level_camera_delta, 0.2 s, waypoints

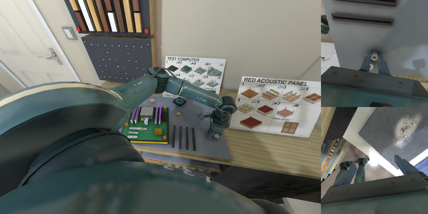R 503 330 -125, 0 100 0, 69 0 -72, 110. L 270 509 315, 0 100 0, 30 0 95, 21. Base. Head 46 44. Camera 546, 0 70 71, 100 0 0

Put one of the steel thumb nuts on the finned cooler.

L499492500500500500480 B500500500 E499500
